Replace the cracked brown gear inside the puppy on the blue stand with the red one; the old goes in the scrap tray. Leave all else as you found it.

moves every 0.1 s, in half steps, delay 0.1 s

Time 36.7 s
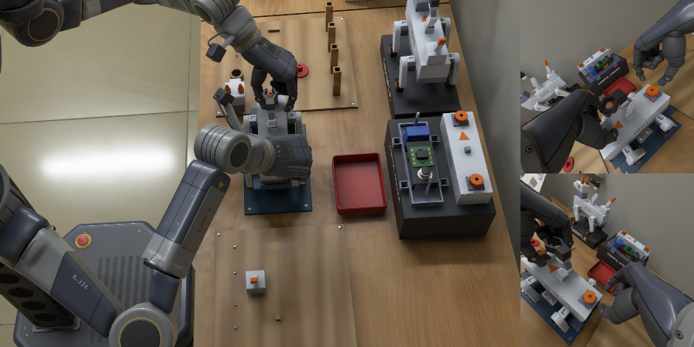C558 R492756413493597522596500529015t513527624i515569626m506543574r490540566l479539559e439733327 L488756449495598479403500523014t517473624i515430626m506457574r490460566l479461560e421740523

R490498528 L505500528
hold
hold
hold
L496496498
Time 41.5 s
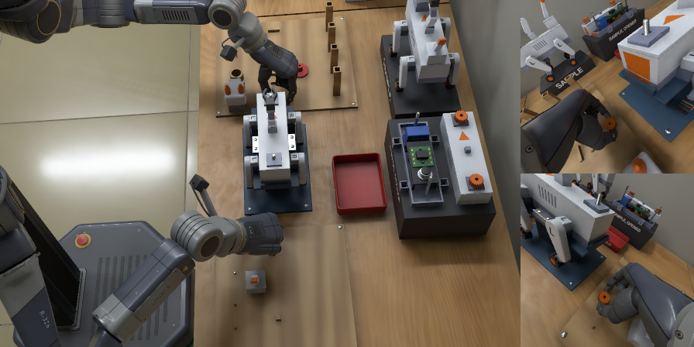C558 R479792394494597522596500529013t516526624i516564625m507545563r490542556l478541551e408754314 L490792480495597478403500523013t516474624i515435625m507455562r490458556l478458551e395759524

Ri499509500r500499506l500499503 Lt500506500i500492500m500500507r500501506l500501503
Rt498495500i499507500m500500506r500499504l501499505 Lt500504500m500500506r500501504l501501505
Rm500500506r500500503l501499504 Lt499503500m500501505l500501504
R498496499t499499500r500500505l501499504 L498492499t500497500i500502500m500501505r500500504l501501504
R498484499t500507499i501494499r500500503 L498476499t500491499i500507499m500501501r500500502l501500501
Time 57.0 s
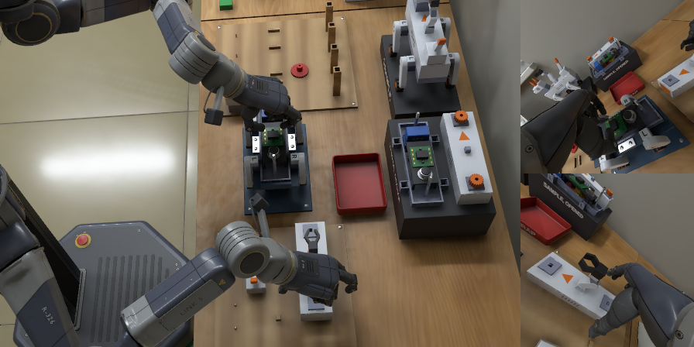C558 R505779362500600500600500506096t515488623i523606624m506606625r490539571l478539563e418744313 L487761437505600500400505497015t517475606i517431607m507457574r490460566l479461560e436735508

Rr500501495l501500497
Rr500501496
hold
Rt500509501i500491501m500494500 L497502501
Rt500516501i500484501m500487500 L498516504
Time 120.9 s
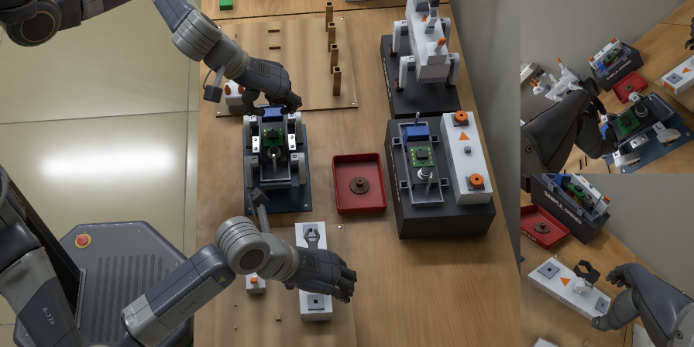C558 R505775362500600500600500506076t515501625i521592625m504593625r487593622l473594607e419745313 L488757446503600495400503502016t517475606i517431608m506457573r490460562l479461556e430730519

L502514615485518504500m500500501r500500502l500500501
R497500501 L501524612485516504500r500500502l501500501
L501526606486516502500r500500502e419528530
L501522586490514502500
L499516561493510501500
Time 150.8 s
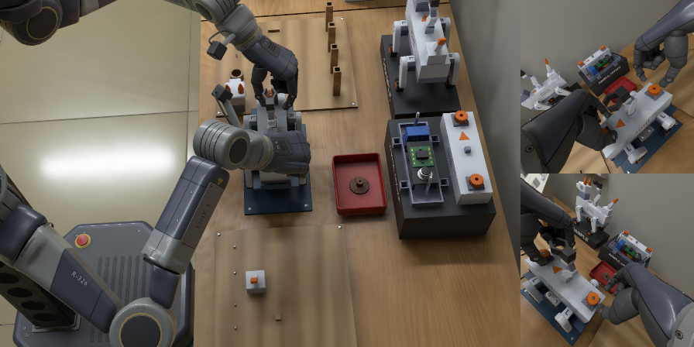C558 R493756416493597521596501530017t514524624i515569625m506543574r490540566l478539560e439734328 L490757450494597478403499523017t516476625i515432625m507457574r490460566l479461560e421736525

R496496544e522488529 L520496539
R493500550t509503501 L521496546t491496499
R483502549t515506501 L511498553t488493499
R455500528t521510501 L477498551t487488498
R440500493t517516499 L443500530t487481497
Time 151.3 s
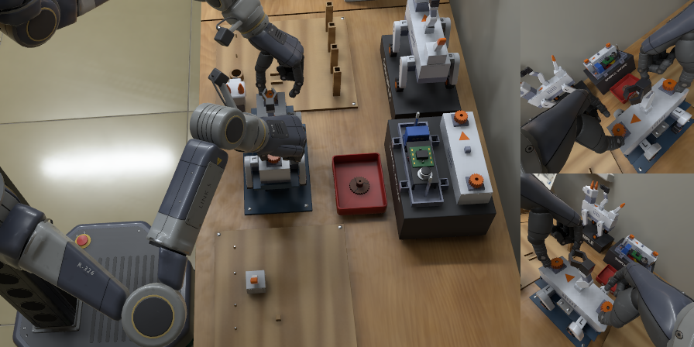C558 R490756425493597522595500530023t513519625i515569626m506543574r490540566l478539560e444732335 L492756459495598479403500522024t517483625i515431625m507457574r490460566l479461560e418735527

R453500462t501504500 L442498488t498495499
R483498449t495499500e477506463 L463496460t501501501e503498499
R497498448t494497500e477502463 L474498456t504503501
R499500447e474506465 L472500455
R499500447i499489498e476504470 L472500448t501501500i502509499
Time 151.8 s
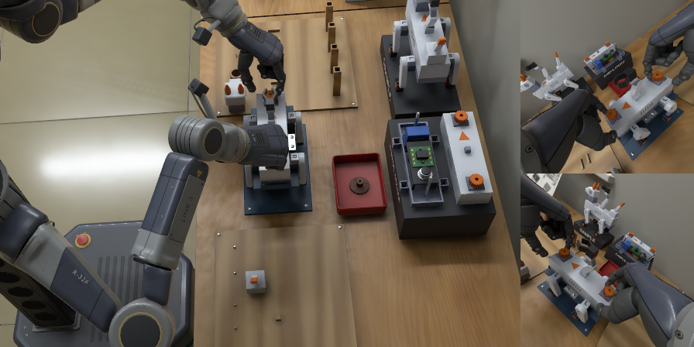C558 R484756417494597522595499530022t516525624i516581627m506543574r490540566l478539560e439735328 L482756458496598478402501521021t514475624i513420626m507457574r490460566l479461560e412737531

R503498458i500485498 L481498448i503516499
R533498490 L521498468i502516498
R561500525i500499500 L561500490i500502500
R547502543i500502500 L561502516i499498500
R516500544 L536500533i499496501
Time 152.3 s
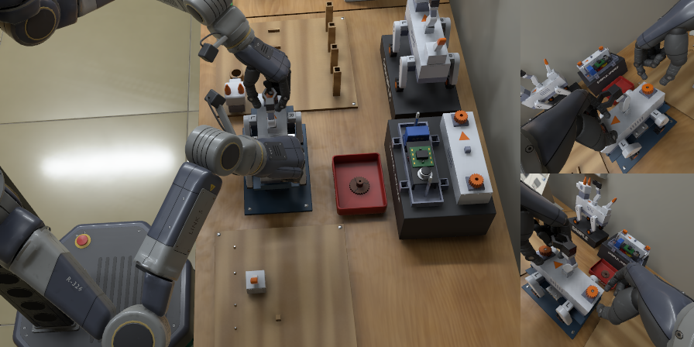C558 R492756413493597522596500529016t515524624i515567625m506543574r490540566l478539560e438734326 L488756448494598478403500523015t515476624i516433625m507457574r490460566l479461560e420736525

R497496542e522488529 L519496537
R496496544e523486532 L520496539
R493500550t509504500 L521498546t491495499
R483500549t515507501 L511498553t487491499e482494516
R457500527t520512501 L476498550t487487499e465502524
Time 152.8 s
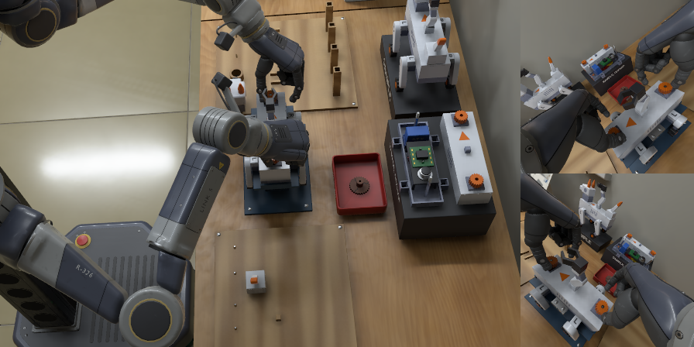C558 R492756422493597521596500530028t503513624i515569625m506543574r490540566l478539560e443732334 L492756455494597478403499523030t527489625i515431626m507457574r490460566l479461560e419736526

R440500491t513515499 L443498530t486480497e454512525
R454500460t500503500 L442500488t498495499
R481496448t495498500 L462496461t502501500
R496498450 L474498456t504504501
R500500450t497498500 L472498455
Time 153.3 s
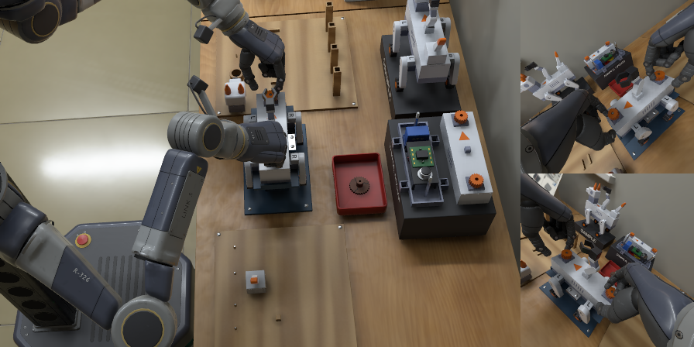C558 R483756420494597522595499531019t517526624i517575626m506543574r490540566l478539560e440734329 L483756459496598479402500521017t513473624i514425626m507457574r490460566l479461560e412738531

R500500445i499490499 L472500448i502509499
R503500453i499485499e483498475 L481498448i503516498
R533496489i500489499 L523496468i503516498
R561498525i500498500 L563500491i500503500e540482478
R547502543i500502500 L561504516i499498501e522486490
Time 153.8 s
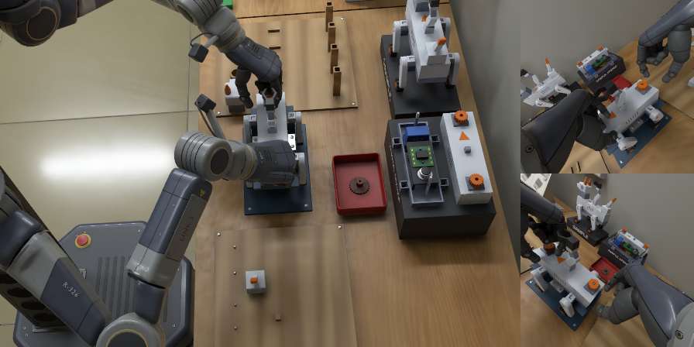C558 R488756411494597522596500529015t515524624i515566625m506543574r490540566l478539560e436735323 L484756448495598479403500523015t515476624i516434625m507457574r490460566l479461560e418737526

R515500546 L533502534e498494505
R497498542 L518496539
R496496544 L520496539i500499500
R493498550t509504500 L521496546t490496499
R483500549t515506500 L511498553t488492499
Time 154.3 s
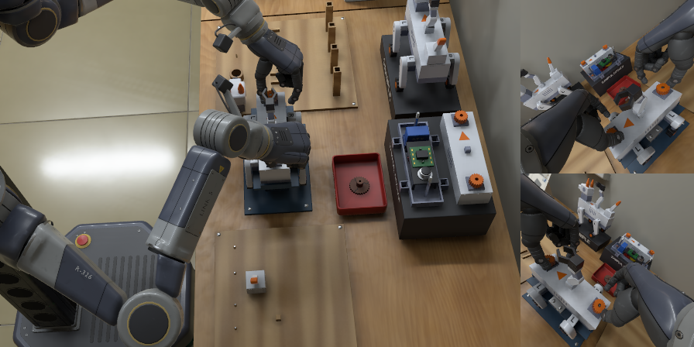C558 R493756420493598521596500529023t502518623i515569625m506543574r490540566l478539560e443732333 L492756453494597478403499523025t527484625i515431626m507457574r490460566l479461560e420735526

R456500526t520512500e498504499 L477498551t486487499
R440502493t515515499e481510470 L443498530t486480497
R455500463t501503500e474512460 L441498489t498495499
R483496449t496499500e476508465 L462496461t502501500
R497498448t494497500e477506468 L474498456t504504501
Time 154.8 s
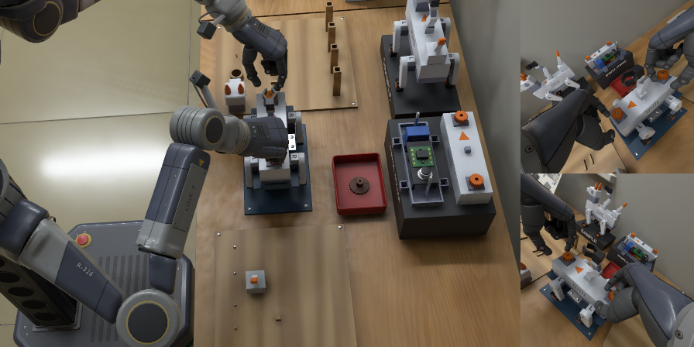C558 R483756421494597521596500529014t520527624i515569625m506543574r490540566l478539560e441734331 L484756460495597478403500522014t512472624i515431626m507457574r490460566l479461560e412738531

R499500447 L472500455
R501500444t498499501 L472500448i502509499
R500500452i498485499 L474500449i503516499
R498496475i500490499 L483498473i502516498
Ri500498500 Li500503500
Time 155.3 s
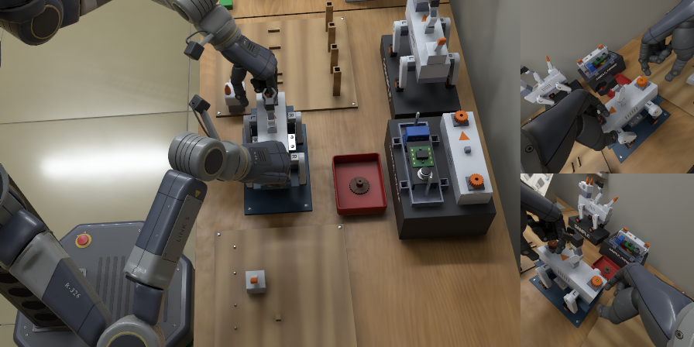C558 R484756409494597522596500529017t515524625i515569625m506543574r490540566l478539560e435736322 L479756449495598479403500523017t515476624i515432625m507457574r490460566l479461560e416738528

Ri500501500 Li500498500
R503502503i500502500 L502500501
L499498497
Ri500501500 Li499499500
hold
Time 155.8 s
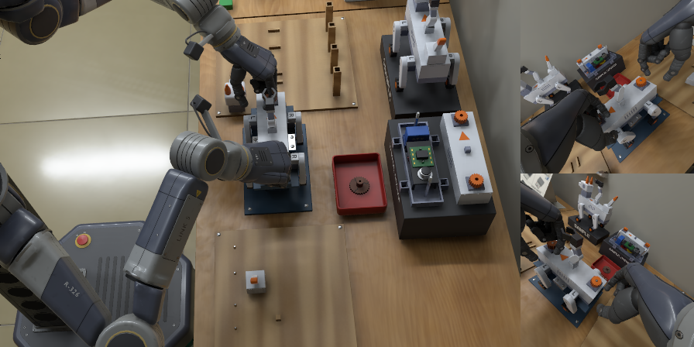C558 R484756410493597522596500529016t515524625i515568625m506543574r490540566l478539560e435736322 L479756450495597478403500523017t515476624i516431625m507457574r490460566l479461560e416738527

R499498502 L499498502
hold
hold
R498500499
hold
R515500506 L517498497
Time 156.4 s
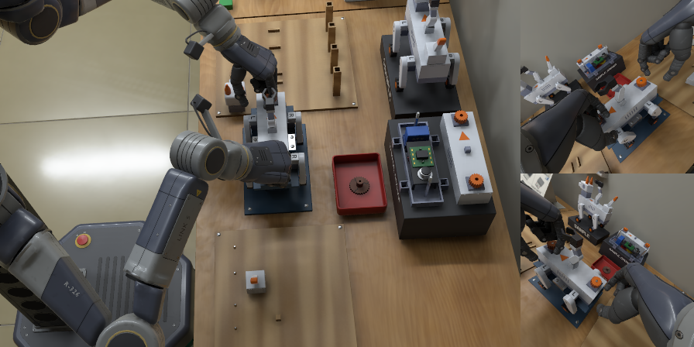C558 R484756410493597522596500529017t515524625i515569625m506543574r490540566l478539560e435736323 L479756450495597478403500523017t515476624i515431625m507457574r490460566l479461560e416738528

R548498521 L552498492e533484484
R553498532 L563500502e531482485
R526500540 L542500523e507492499
R501498542 L521498536e490500507
R496496544 L518496539e490500507
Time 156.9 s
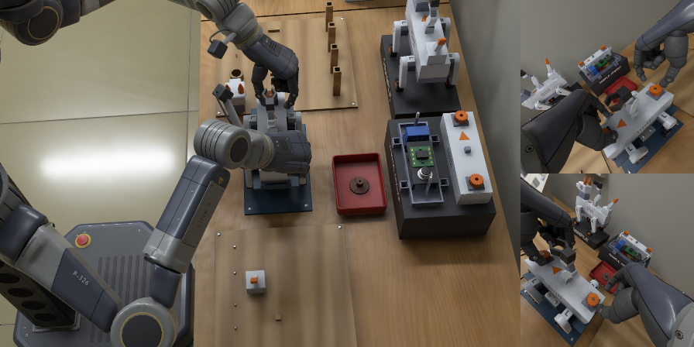C558 R493756416493597521596500530017t514524625i515569625m506543574r490540566l478539560e440733329 L490756451494597478403499523018t517477625i515431625m507457574r490460566l479461560e421735526

R496500549t507502500 L523498543t493497499e492498508
R492502553t513504500 L521498551t488494499
R471502542t519508500e507498514 L498498554
R444500512t522516500e489506484 L456506546t481488498
R447500477t507509499e477512463 L438512512t484490497
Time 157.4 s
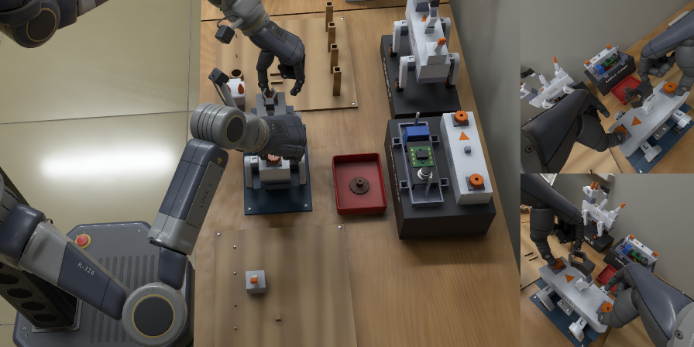C558 R490756425493597522595500530023t513519625i515569625m506543574r490540566l478539560e444732336 L492755459495597478403500523021t523480625i515431625m507457574r490460566l479461560e417735528

R472498455t498501500 L453498473t499499499
R492498448t494498500 L469496456t504503501
R496500450 L475498458
R498500449 L472500455t503502501
R498500451i499488499 L472500450i502512499
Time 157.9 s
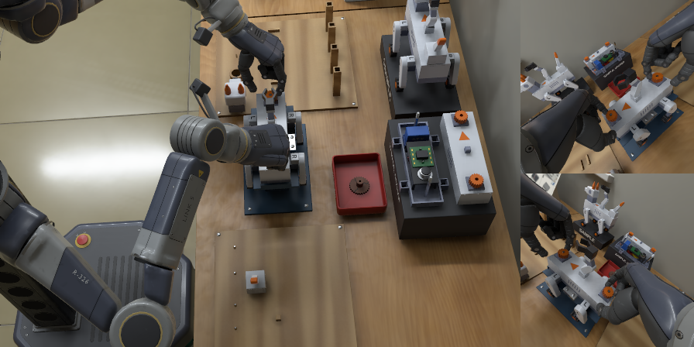C558 R484756417494597522595499530021t516525624i516579626m506543574r490540566l478539560e438735327 L483756457496598478402501521021t514475624i513421626m507457574r490460566l479461560e413737530

R515496472t500499501i501488499 L496498459i503516499
R550496507i500496500e521484518 L546496479i501507499e540484478
R557500534i500501500e533480534 L565500502i500500501e533482484
R529502543e528488534 L545502527i499498500e507492499
R502500545e523494532 L523500537i500498500
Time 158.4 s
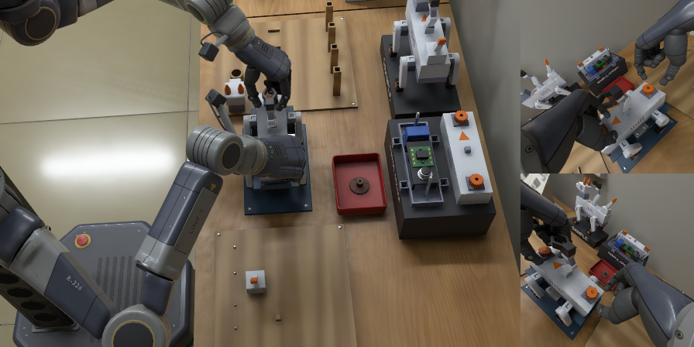C558 R492756413493597522596500530017t515524625i515568626m506543574r490540566l478539560e439733327 L488756449495598479403500523016t515476624i515433625m507457574r490460566l479461560e421735525

R494496543e521492531 L518496539i500499500
R494498548t506503500 L523496543t493497499
R493500551t512505500 L521498551t488495499
R473502541t518510500 L496502553t485491499
R448502510t518517499 L454508539t486488499
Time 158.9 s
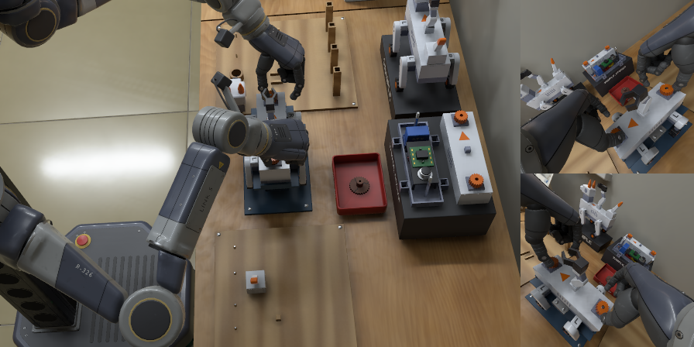C558 R492756422493597521595500530029t504512624i515569625m506543574r490540566l478539560e444731335 L493755456495597478403500523026t526484625i515431626m507457574r490460566l479461560e419735527

R446500474t504507499 L438508506t491493499
R471496452t497500500e476506461 L454496471t500499500e489502506
R492496448t495497501 L469494456t503502501
R497500453 L475498458
R498502449i499493499 L472500455t502502500
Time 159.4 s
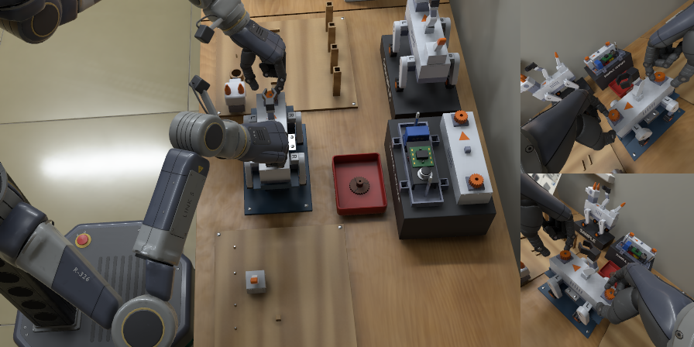C558 R484756419494597522595499530019t517526624i516575626m506543574r490540566l478539560e440734329 L483756459496598479402500521017t513474624i514426626m507457574r490460566l479461560e413737530

R498500449t499500500i499488498 L472500450i503512499
R496496463i500487498 L478498462i503516498
R498496486i500496500
Ri500501501 L500500500i499500500
R503502503 Li499497501
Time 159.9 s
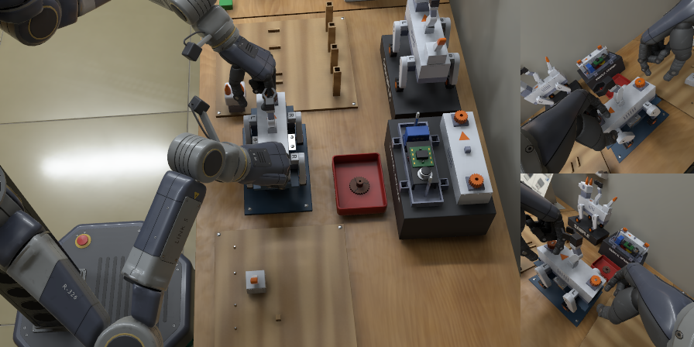C558 R484756409494597522596500529016t515524625i515567625m506543574r490540566l478539560e434736322 L479756449495598479403500523015t515476624i516434625m507457574r490460566l479461560e416738528

hold
hold
R531498514e519488517 L533498495
R560498529e535480535 L566498494
R544500539e533484539 L558500512
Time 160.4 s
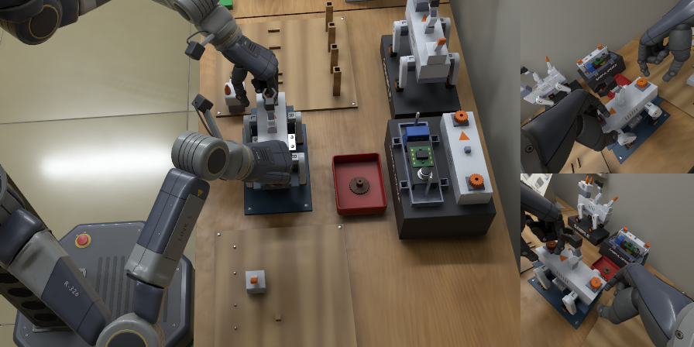C558 R487756411494597522596500529016t515525625i515569626m506543574r490540566l478539560e436735324 L482756449495597478403500523017t515476624i515431626m507457574r490460566l479461560e418737527

R510500542 L530500531
R496496544 L518498539
R497496547 L521496542
R495500550t510503500 L521498546t490497499
R484500550t516505501 L511500553t488494499e485496513
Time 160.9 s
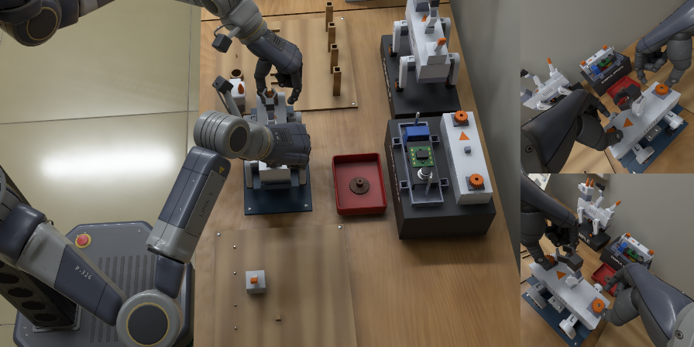C558 R493756419494598521596500529021t502520624i515569626m506543574r490540566l478539560e443732333 L492756453494597478403499523022t527480625i515431626m507457574r490460566l479461560e420736526

R454502530t523508501e498504499 L475506548t486492499e466506522
R430500506t530510502e483512475 L442506533t484489499e454514525
R452500479t522511500e476514465 L443506496t488494499
R483498455t500501500e476510465 L464498467t498500500
R497498446t493498500e476506465 L475498454t503502501
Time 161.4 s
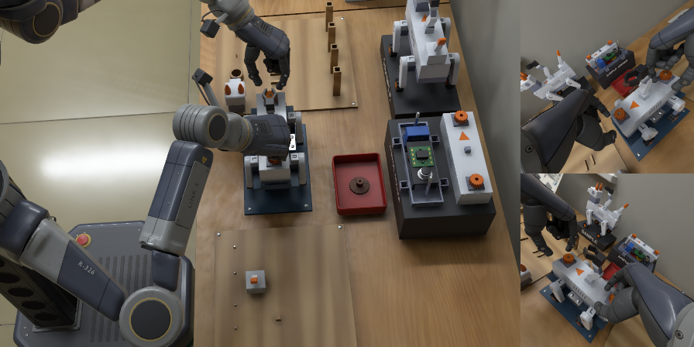C558 R484756423494598521595500530014t523527624i515569626m506543574r490540566l478539560e442733331 L485756462495597478402500522014t512473624i515431626m507457574r490460566l479461560e412737531

R497500448t492497500 L475500454
R503500444t495498500 L472500444
R513500440i497491498 L480498441i503512499
R538500464i497484497 L516498450i504519499
R556498512i499492498 L555496480
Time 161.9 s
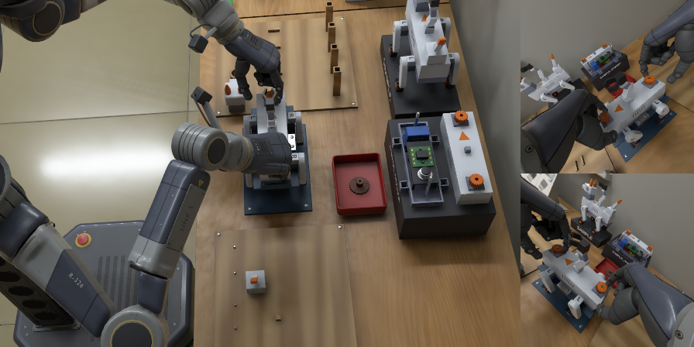C558 R485756412493597521595500530019t515524624i516573626m506543574r490540566l478539560e435735323 L481756451495597478402500522020t515475625i514425626m507457574r490460566l479461560e417737528

R543500545i499500500e537482540 L555500520i499501500e517488492
R514500552e527486532 L534502541i499497500e495492507
R497498547i500502501e521492531 L520500544
R496496544e520494533 L521498538
R494498548t510504501e519498532 L522498545t489498499
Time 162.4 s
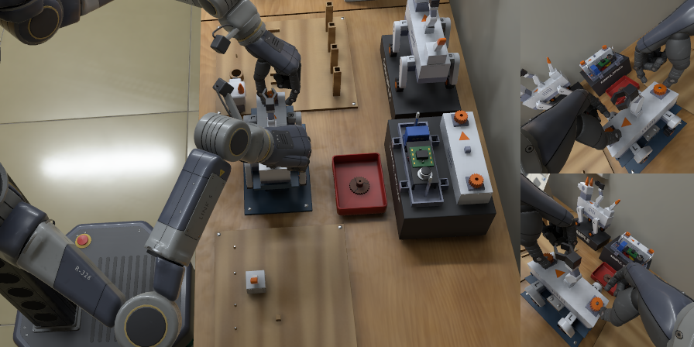C558 R493756418493598521596500529020t506521624i515569625m506543574r490540566l478539560e442732331 L491756453494597478403499523019t524478625i515432625m507457574r490460566l479461560e420735526

R484500550t516506501e515498526 L513500554t488495498
R456502531t523509502e499506502 L476506550t483493498
R436500502t526516501e482516477 L443506536t478489498
R457500468t506507499e474514460 L443506495t486494499
R484498451t496500500 L464496462t500500501
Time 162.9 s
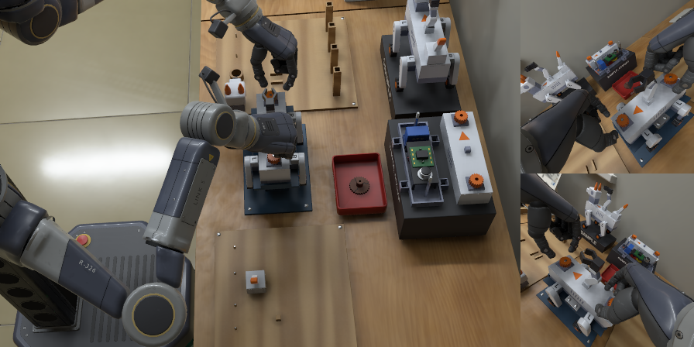C558 R485756425493597521595500530016t520525625i515569626m506543574r490540566l478539560e443733333 L487757462495597478402500522016t513475623i515431625m507457574r490460566l479461560e413737530

R497498448t493497500 L475496454t505503501
R496500450 L472498455
R501500444 L470498445
R512500442i497489498 L480498432i502507499
R533500471i499484497 L514498430i503512499
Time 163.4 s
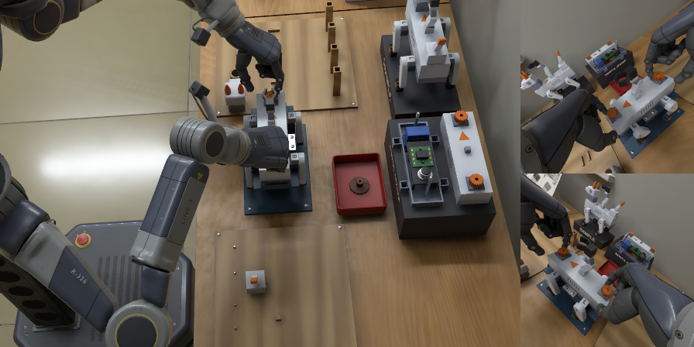C558 R484756416494598521595500531022t515525624i516581627m506543574r490540566l478539560e437735325 L482756459497598479402501518022t514476624i513421626m507457574r490460566l479461560e414738530

R555498509i500493498e532480532 L552498471i503516499e538484478
R542498545i500500501 L554500517i500503500
R512500556i500503501 L533502543i499498500
R500498550 L521500546
R498496543 L522498540
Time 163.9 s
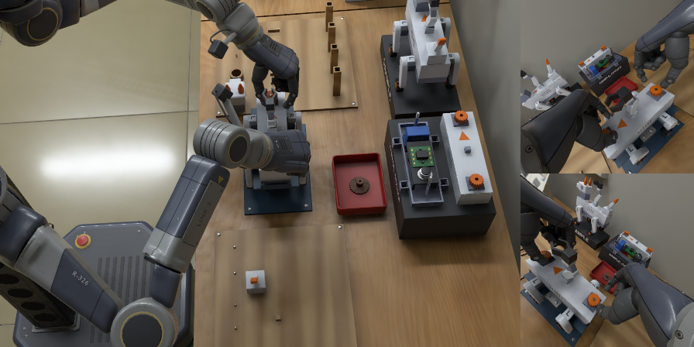C558 R493757417493597521596501529018t512523624i515568625m506543574r490540566l478539560e441732329 L490756451494597478403499523017t518477624i516433625m507457574r490460566l479461560e420736525

R495500546t510505500 L522498545t490497500
R491502551t516508501 L519500552t488494500
R494500543t520513501 L512506542t484492499
R498500530t523518500 Lt482488498
Rt505507499 Lt485489497
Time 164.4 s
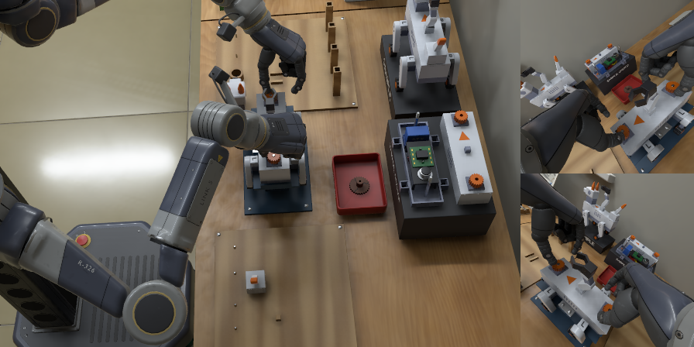C558 R491756426493597522595500530021t515520625i515569625m506543574r490540566l478539560e445731337 L493755459494597478403500523022t522481625i515431625m507457574r490460566l479461560e418736527

Rt496499500 L498498495t499499500
Lt505502501
Rt496497500 L495496496t506503501
R496498498 L496498498
R497498497t499499500 L497500497t501501500
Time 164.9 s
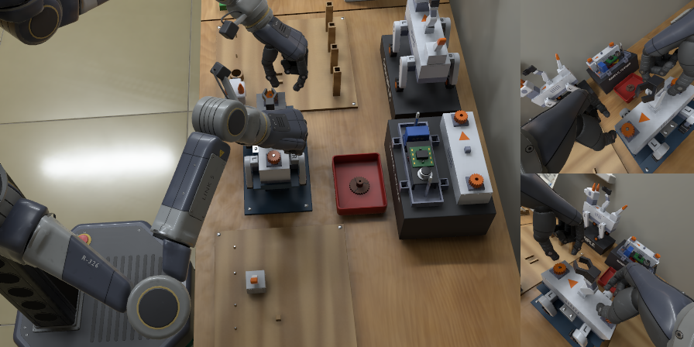C558 R492756427493597522596500529016t516525624i515569625m506543574r490540566l478539560e445732337 L494756460495597478403500523015t514474624i515431625m507457574r490460566l479461560e418736528

hold
R497498497 L497498497
hold
hold
R498492499t500496500i500504500e503490499 L498490499t500504500i500496500
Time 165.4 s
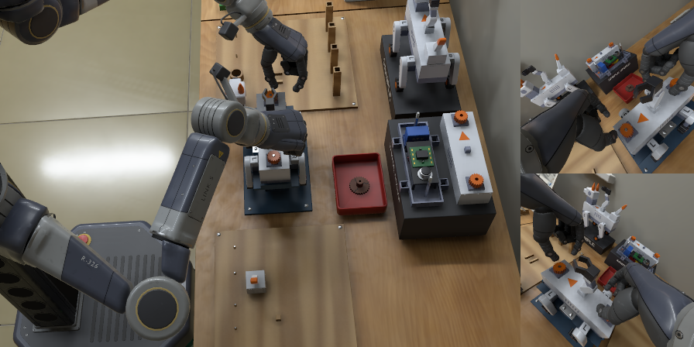C558 R492756426493597522596500529017t515524624i515569625m506543574r490540566l478539560e445732336 L494756460495597478403500523016t515475624i515431625m507457574r490460566l479461560e418736527

R498484499e504488500 L498484499
R499480497e504488500 L498482499t500504500
R498482499 L496484498
L498488499
hold
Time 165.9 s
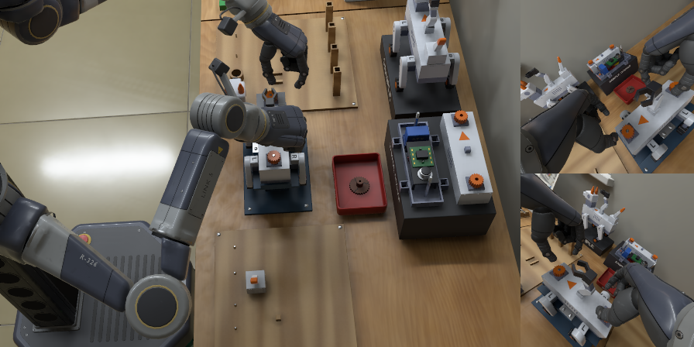C558 R492753426494597522596500529023t515520624i515573625m506543574r490540566l478539560e446729336 L494753460495597478403500523022t515479624i515427625m507457574r490460566l479461560e419734528

hold
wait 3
R499500502 L499500502
R500500504 L500502504
hold
hold
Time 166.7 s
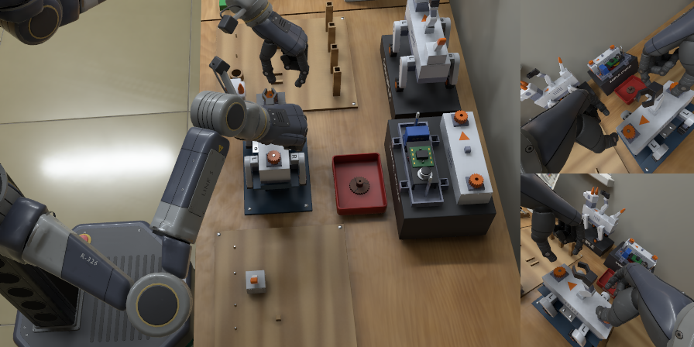C558 R492753427493597522596500529023t515520624i515573625m506543574r490540566l478539560e446729337 L494753461495597478403500523023t515480624i515427625m507457574r490460566l479461560e419734528

hold
R494484493t500504500i500496500 L483492488t500496500i500504500e501492503
R490472483i500497500l501500499 L470486478i500503500e500490504
R484480467l501500500 L464488473t500497500i500502500
R479500458t500504499i500497499 L467494475t500497500i500502500
